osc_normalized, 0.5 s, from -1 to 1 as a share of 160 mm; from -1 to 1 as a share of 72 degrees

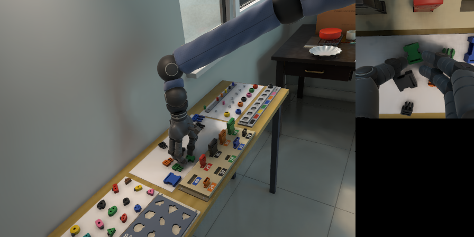R 803 -240 22, 1 0 -100, 13 99 1, 22, tips 0 -24 176, 15 22 178, -15 19 178. Base. Camera 304 387 691, 53 -66 -53, -83 -54 -16

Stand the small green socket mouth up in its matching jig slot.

[0.000, -0.005, 0.028, 0.000, 0.000, 0.000, 0.93, 0.000, 0.015, -0.002, 0.000, -0.009, -0.002, 0.000, -0.004, -0.006, 0.000, 0.000, 0.000]
